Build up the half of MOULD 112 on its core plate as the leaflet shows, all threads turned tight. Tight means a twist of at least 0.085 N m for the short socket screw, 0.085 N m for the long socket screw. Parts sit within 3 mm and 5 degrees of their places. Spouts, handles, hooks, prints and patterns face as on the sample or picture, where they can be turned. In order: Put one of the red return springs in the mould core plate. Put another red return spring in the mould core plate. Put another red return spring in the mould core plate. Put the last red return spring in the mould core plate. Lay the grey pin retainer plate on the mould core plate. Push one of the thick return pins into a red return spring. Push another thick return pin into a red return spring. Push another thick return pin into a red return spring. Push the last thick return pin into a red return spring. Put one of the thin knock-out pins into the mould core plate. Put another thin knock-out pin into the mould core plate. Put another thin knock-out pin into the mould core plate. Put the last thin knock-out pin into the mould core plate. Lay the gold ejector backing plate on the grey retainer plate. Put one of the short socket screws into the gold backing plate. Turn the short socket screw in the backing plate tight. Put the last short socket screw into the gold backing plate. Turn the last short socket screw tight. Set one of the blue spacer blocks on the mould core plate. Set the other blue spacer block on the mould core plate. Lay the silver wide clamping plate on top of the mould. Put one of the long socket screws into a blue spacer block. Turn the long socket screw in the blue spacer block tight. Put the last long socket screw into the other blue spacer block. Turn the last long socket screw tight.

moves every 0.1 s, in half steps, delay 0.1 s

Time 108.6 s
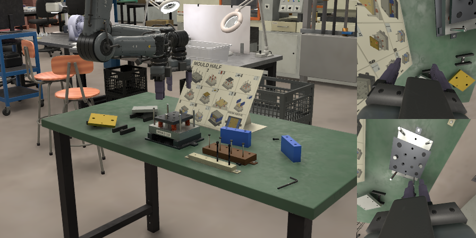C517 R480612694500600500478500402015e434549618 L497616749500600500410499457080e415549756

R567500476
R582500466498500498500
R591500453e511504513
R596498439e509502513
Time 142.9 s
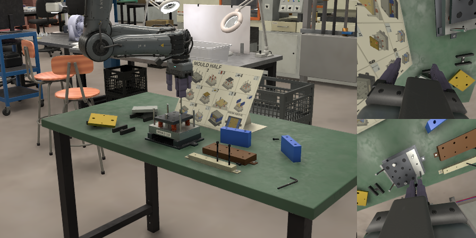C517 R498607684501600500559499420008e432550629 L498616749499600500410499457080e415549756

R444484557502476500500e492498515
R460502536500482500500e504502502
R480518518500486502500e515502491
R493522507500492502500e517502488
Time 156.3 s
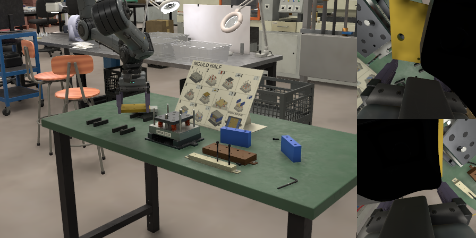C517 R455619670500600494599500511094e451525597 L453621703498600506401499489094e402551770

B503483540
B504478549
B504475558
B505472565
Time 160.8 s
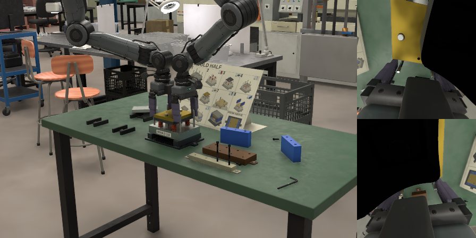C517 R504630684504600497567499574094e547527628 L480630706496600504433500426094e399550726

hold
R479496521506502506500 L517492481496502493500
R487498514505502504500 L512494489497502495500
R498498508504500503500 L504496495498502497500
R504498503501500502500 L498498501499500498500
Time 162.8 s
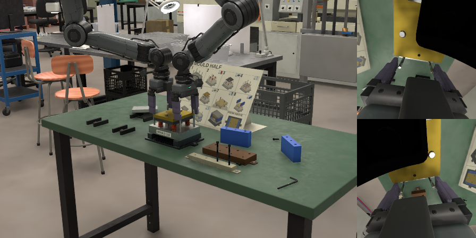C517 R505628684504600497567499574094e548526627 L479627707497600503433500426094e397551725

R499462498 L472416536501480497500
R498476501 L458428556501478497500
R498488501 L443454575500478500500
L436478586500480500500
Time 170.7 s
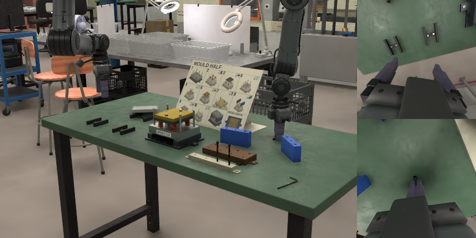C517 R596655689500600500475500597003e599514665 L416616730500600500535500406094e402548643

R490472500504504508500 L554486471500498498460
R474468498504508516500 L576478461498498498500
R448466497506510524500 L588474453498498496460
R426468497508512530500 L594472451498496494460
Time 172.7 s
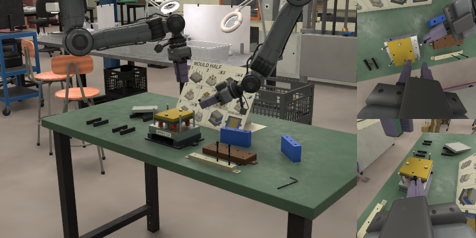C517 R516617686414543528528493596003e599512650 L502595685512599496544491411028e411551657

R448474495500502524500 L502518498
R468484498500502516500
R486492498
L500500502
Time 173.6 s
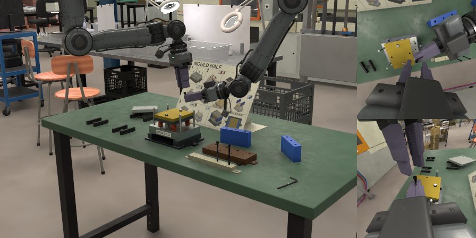C517 R504610685408526530532500595003e594517648 L502599685513599496544491411028e410551658

L504524498500500502500
L504528498
L504524500500500502500
L502516500
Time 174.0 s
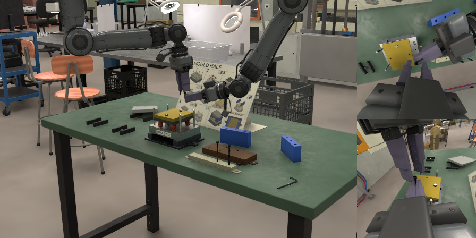C517 R504610685408526530532500595003e594517648 L503603685512599496544491411028e411551659

hold
L500500498
L500500498502500500480
L500500500
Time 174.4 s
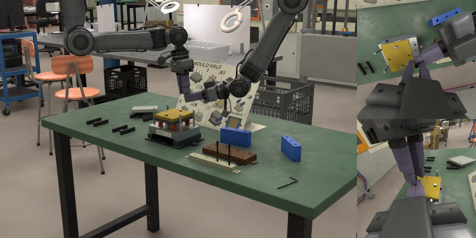C517 R504610685408526530532500595003e594517648 L503605685511599496544491411020e411551660

R498500502
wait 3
R500500500500500500510
hold
hold
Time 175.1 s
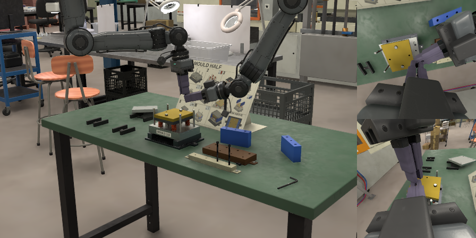C517 R504610685408526530531500595003e594517648 L503605685511599497544492411008e411551661

hold
hold
hold
R504498498
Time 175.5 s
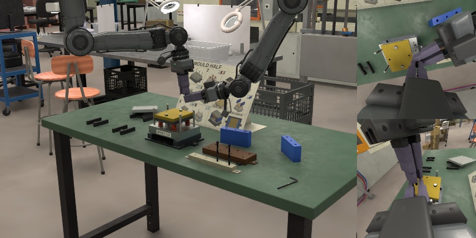C517 R504610685408526530531500595013e594517648 L503605685511599497544492411008e411551660

R514496494
R522494492 L500496500
R524492492 L498488500
R522488494 L496484502500496502500
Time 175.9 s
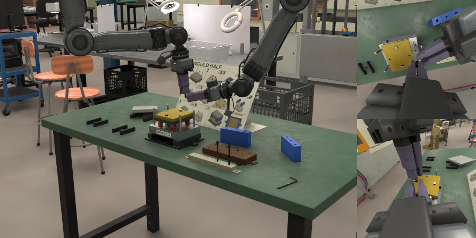C517 R507609684408526530531500595013e596515648 L503604685511599497544492411008e411551660

R520484494 L494486504500490504500
R532486492 L492498508500484508500
R550496485 L486522514500478510500
R572504477 L486540516502476510500
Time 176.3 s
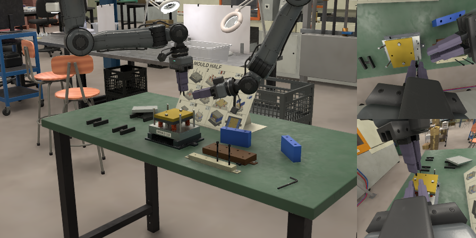C517 R514606682408526530531500595013e599511648 L502603686507600497553494415008e411551661

R584508473 L488552510502476510500
R586510473 L494548506502480508500
R578508475 L498534504502486504500
R562506481 L498522502502492502500
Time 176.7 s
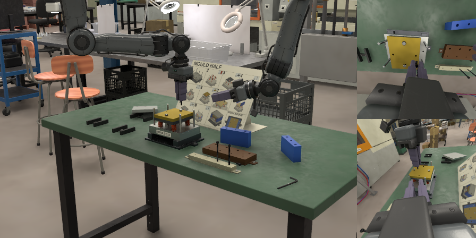C517 R532608676408526530531500595013e601506647 L500614688501600499566499425008e412551665

R540504488 L498518500
R520502494 L500512500
L500504500
R502500500
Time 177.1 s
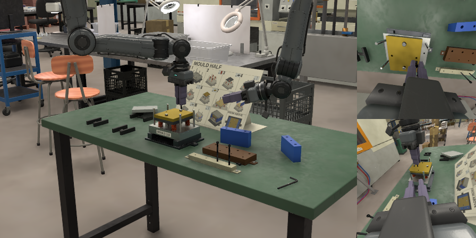C517 R540609673408526530531500595013e602505647 L499617688500600500568500427008e412551667

R500500500
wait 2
L500510500
L500518500
L498522498
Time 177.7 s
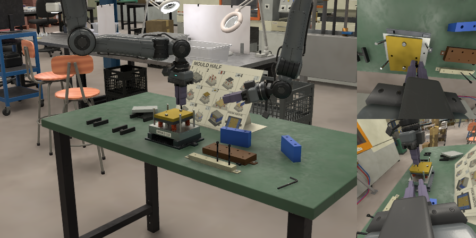C517 R540609673408526530531500595013e602505647 L499618688500600500568500427008e412551667

L498524498
L500518500
L500512502
L500508500
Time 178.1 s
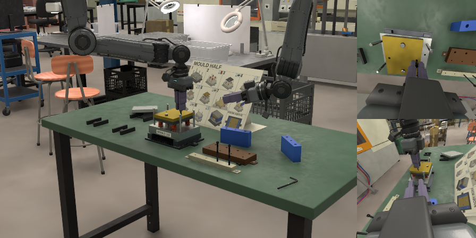C517 R540609673408526530531500595013e602505647 L499622688500600500568500427008e413551667

L500508500
L500506500
hold
hold
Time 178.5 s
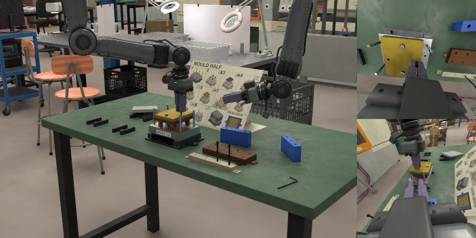C517 R540609673408526530531500595013e602505647 L499624688500600500568500427008e413551667

L500504500
L500510500
L500512500
L502512500500500500510
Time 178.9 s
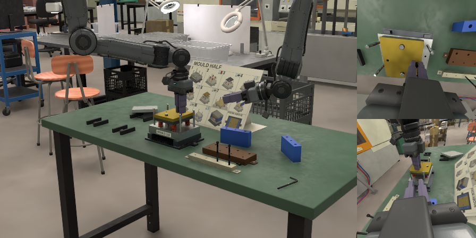C517 R540609673408526530531500595013e602505647 L499626688500600500568500427008e413551667

L500508500500500500506
L498502500
hold
hold
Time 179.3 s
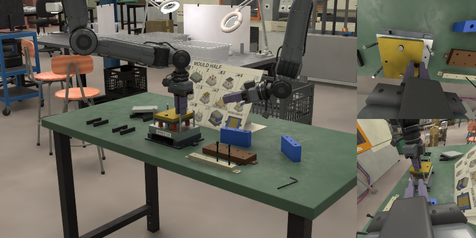C517 R540609673408526530531500595013e602505647 L499627688500600500568500427018e414551667

hold
hold
hold
L508502506
L514504512
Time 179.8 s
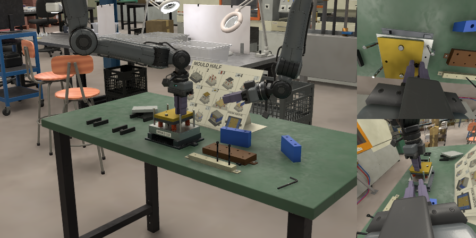C517 R540609673408526530531500595013e602505647 L499627688500600500568500427014e414551667

L506504516
L490502512
L474500494
L464500478
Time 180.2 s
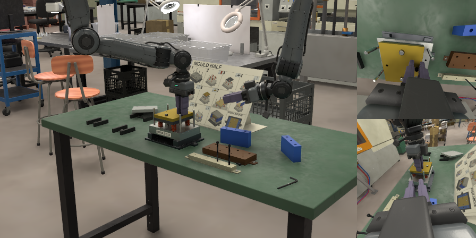C517 R540609673408526530531500595013e602505647 L500627690501600500568499427015e415551668

L482502474
L512502480
L538500502
L538498522
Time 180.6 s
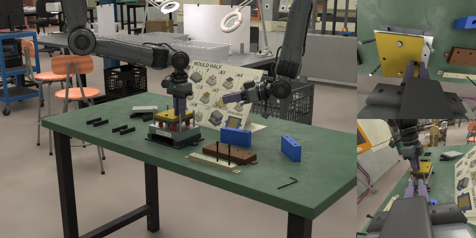C517 R539609674408526530531500595013e602505647 L499628686499600500568501427015e413551667

L522498526
L498498526
L482500514
L486502504
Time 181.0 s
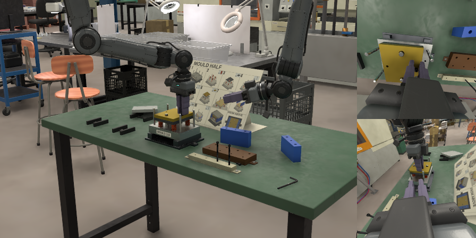C517 R540609673408526530531500595013e602505647 L501627691501600500568500427015e416550668

hold
hold
L474502490
L462502476
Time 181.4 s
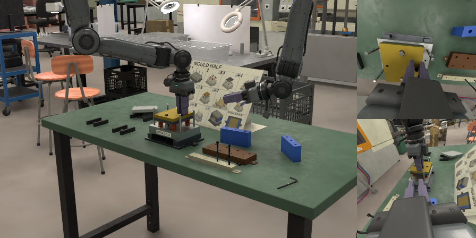C517 R540609673408526530531500595013e602505647 L501627691501600500568499427015e415551668

L478504472
L510502480
L538498502
L538500520
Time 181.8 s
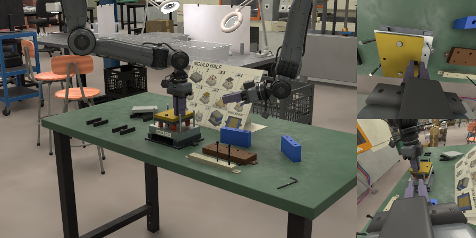C517 R539609674408526530531500595013e602505647 L499628687500600500568501427015e412551667

L518498524
L492498522
L466500500
L462502476
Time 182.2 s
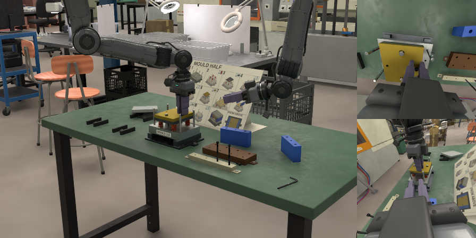C517 R540609673408526530531500595013e602505647 L501627691501600500568499427016e416551668

L480504472
L512504480
L536500502
L540498522
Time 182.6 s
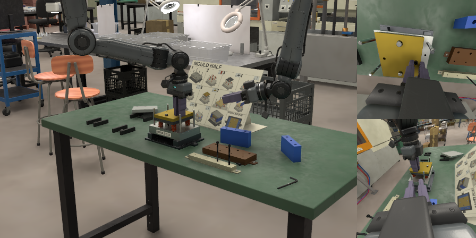C517 R539609674408526530531500595013e602505647 L498628686499600500568501427015e413551667

L524498528
L494500522
L464500498
L460502476
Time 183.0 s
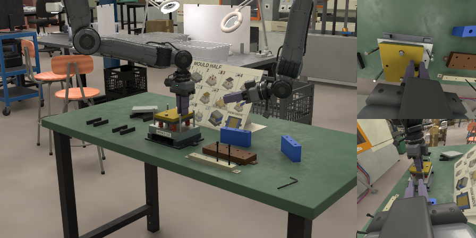C517 R540609673408526530531500595013e602505647 L500627690501600500568500427016e416551668

L482502474
L512502480
L538500502
L540498522
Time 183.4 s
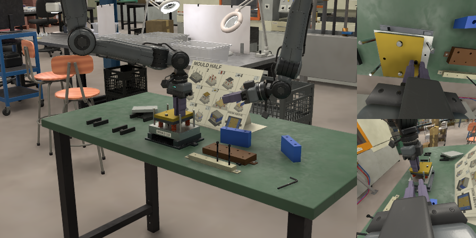C517 R539609674408526530531500595013e602505647 L499628686499600500568501427016e413551666

L520498526
L492498520
L466500498
L462502476
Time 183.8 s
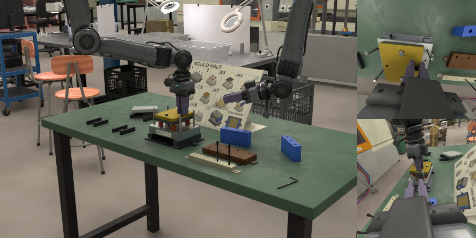C517 R540609673408526530531500595013e602505647 L501627690501600500568499427015e416551668

L480504472
L510504480
L532502498
L538498520
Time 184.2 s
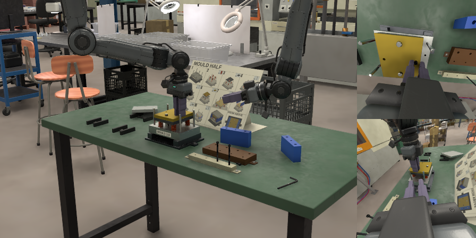C517 R539609674408526530531500595013e602505647 L498628686499600500568501427015e413551666

L526498530
L502500530
L468502500
L458502474
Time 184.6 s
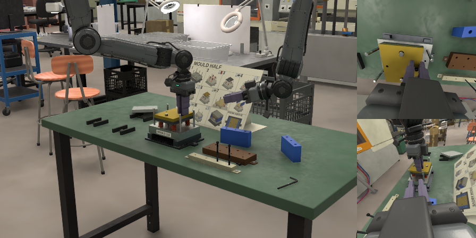C517 R540609674408526530531500595013e602505647 L501627691501600500568500427016e416551668

L478504472
L510504478
L532502496
L538500520
